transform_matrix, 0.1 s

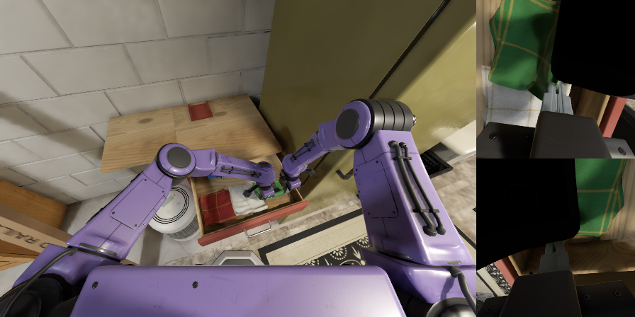R 455 -224 810, -8 -11 -99, 94 31 -11, 3. L 422 -116 801, -4 -18 -98, -95 -31 10, 3. Base. Head 0 54. Camera 123 32 1532, 58 -2 -81, 0 -100 2
right matrix: -0.320 0.944 -0.076 0.455 0.944 0.311 -0.107 -0.224 -0.078 -0.107 -0.991 0.810; gripper: 0.003
left matrix: 0.320 -0.946 -0.044 0.422 -0.934 -0.307 -0.183 -0.116 0.160 0.100 -0.982 0.801; gripper: 0.003
base: 0.000 0.000 0.000
head: -0.001 0.949

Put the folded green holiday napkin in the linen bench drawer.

right matrix: -0.321 0.942 -0.098 0.447 0.944 0.310 -0.116 -0.228 -0.079 -0.130 -0.988 0.797; gripper: 0.004
left matrix: 0.320 -0.945 -0.071 0.414 -0.934 -0.303 -0.190 -0.119 0.158 0.127 -0.979 0.791; gripper: 0.000
head: -0.001 0.946
